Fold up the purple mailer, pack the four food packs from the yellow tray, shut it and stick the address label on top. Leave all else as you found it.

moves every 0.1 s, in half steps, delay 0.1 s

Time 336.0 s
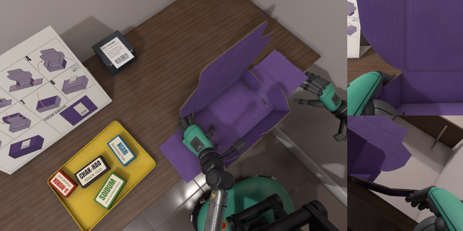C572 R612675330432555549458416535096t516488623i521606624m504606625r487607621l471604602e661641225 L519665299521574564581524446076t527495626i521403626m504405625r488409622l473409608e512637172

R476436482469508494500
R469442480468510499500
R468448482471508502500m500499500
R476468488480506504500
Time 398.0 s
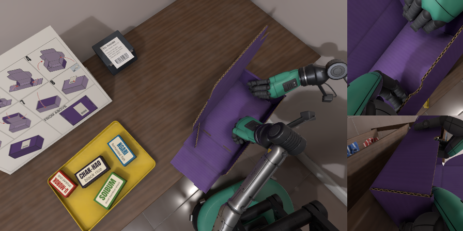C572 R573665332458573553425504434005t514550623i521569625m505571625r488572621l473589609e670621266 L558665286515596477552472419005t517468623i520440622m506456624r488453622l472451610e516632208

R505502490503506503500 L487500498500510500500
R504504484501508502500 L484500494500512500500t499489497m500507496
R505504482501510502500 L484500494500512500500
R504504484501510502500 L484500494500512500500
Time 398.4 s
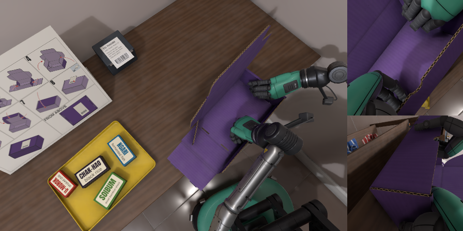C572 R574665331461573556421504439005t514549623i521569625m505571625r488572621l473589609e673621265 L556665285513596476546472416005t518468623i520440622m506456624r488453622l472451610e514631207

R503504482501510502500 L484500496500512500500
R503504482501510502500 L484500496500510500500
R502504485501508502500 L489500497499510498500
R501504489501504502500 L491500498
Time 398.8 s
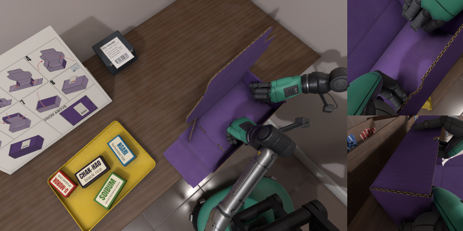C572 R575665328466573560416504446005t514549623i521569625m505571625r488572621l473589609e675621262 L553665284511596475539473412006t518468623i521440623m507456624r488453622l472451610e511630205

R500504492501502502500 L496500499500504500500
hold
R501504496
Rt502519492r500498500
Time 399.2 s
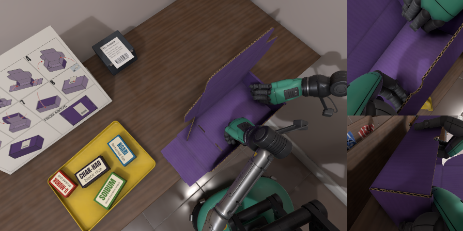C572 R575665327467572560415504448005t514549623i521569625m505571625r488572621l473589609e676621262 L552665284510596475537473411006t518468623i521440623m507456624r488453622l472451610e510630205

hold
R501502498t501510497i500495499m500498500r500499500 Lt499494498m498505497
R501500502t501500500i500499500m500499500r500500499 Lt500501500m500501500
R501500504t500499500i500501500m500501500r500501500l500501500 L498500501i500499500m501499500r500499500l500499500
